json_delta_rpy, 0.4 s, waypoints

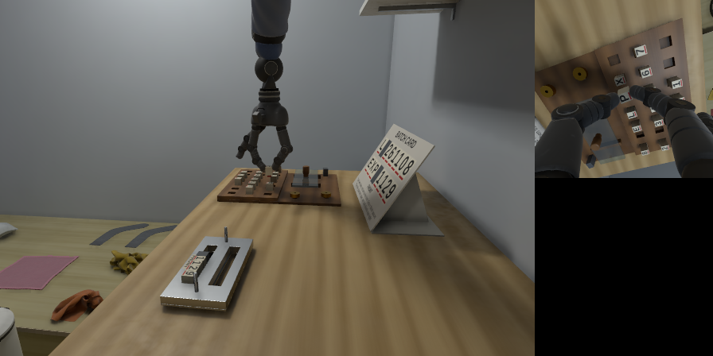R 652 -671 893, 1 0 -100, 34 94 0, 63, tips 0 -18 177, 15 17 178, -15 118 160. Base. Camera -298 -849 1122, 94 19 -27, 19 -98 -1

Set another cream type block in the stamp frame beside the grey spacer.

{"arm": {"position": {"x": -152.3, "y": 12.8, "z": 3.5}, "rotation": {"roll": 0.4, "pitch": 0.7, "yaw": -1.3}, "grip": 0.32, "thumb": {"thumb_x": 0.0, "thumb_y": 4.2, "thumb_z": -1.0}, "index": {"index_x": 0.0, "index_y": -7.7, "index_z": -2.1}, "middle": {"middle_x": 0.0, "middle_y": 0.2, "middle_z": -0.2}}}
